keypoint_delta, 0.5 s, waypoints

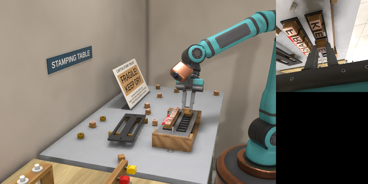R 202 420 1152, -15 89 -43, 95 0 -32, 20. Camera 527, 0 29 96, 100 1 0

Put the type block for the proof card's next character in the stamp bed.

R500526499505501498494501502
